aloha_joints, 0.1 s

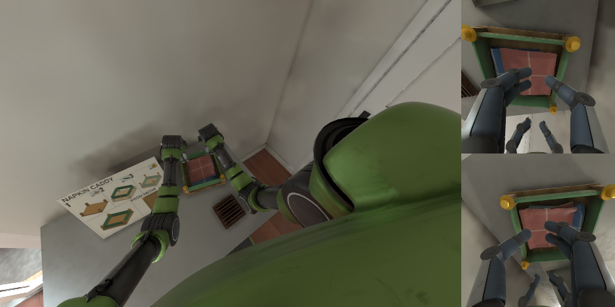R joints -5 14 93 -8 -68 -162, 614 -177 957, -1 6 -100, -98 19 2, 21, tips 0 -20 145, 12 18 147, -12 19 147. L joints -26 26 75 -8 -62 -163, 636 -40 957, -3 -5 -100, 98 -19 -2, 20, tips 0 19 146, 12 -18 147, -12 -18 147. Torso joints 733. Base. Camera 97 -36 1726, 47 -27 -84, -50 -87 0
[-0.449, 0.459, 1.300, -0.136, -1.088, -2.846, 0.16, 0.000, 0.019, 0.146, 0.012, -0.018, 0.147, -0.012, -0.018, 0.147, -0.096, 0.240, 1.623, -0.148, -1.193, -2.827, 0.17, 0.000, -0.020, 0.145, 0.012, 0.018, 0.147, -0.012, 0.019, 0.147, 0.733, 0.000, 0.000, 0.000]

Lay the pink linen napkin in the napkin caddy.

[-0.442, 0.393, 1.470, -0.125, -1.195, -2.869, 0.16, 0.000, 0.020, 0.146, 0.012, -0.019, 0.147, -0.012, -0.018, 0.147, -0.069, 0.195, 1.755, -0.126, -1.280, -2.867, 0.17, 0.000, -0.020, 0.146, 0.012, 0.019, 0.147, -0.012, 0.019, 0.146, 0.733, 0.000, 0.000, 0.000]
